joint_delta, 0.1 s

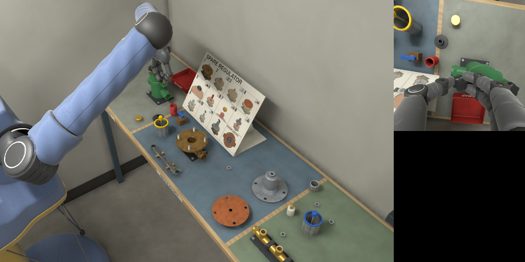R joints 122 11 -124 87 -65 33 81, 835 10 152, -1 0 -100, 11 99 0, 18, tips 0 -21 175, 15 15 176, -15 24 177. Torso joints 566. Base. Camera -139 -1196 1233, 51 52 -68, 70 -72 -2

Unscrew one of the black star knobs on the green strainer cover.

R526484457508554522266485t500540477i500477488m500470487
